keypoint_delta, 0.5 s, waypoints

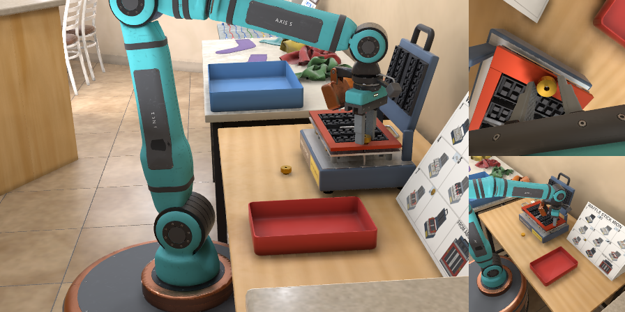R 294 497 1430, 0 100 0, -69 0 -72, 34. Camera 639, -1 35 94, 100 3 0

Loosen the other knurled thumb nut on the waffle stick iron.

R500500500516500452485500547
